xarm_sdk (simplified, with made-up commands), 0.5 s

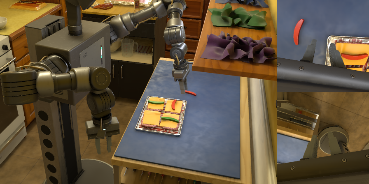R 400 -400 114, 0 0 -100, -76 -65 0, 26. L 521 205 73, 20 3 -98, 2 -100 -3, 32. Base. Camera 884 -1220 916, -34 79 -51, 92 40 1
right.set_servo_cartesian([400.2, -400.1, 114.1, -179.8, -0.1, -49.5])
right.set_gripper_position(200)
left.set_servo_cartesian([521.2, 205.5, 72.9, -178.3, -11.7, 1.0])
left.set_gripper_position(249)
base.move(0.0, 0.0, 0.0)

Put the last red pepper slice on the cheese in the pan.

right.set_servo_cartesian([400.3, -399.8, 113.8, -179.8, -0.1, -49.5])
left.set_servo_cartesian([532.6, 279.2, 62.0, -180.3, 0.0, -5.7])
